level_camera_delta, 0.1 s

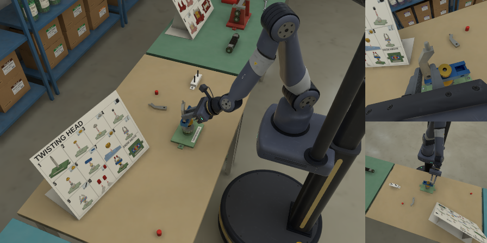R 18 989 973, -74 60 29, 36 0 93, 21. Base. Camera 1152, 0 73 69, 100 0 0

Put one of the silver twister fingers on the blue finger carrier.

R499501503500500500481 B500500500
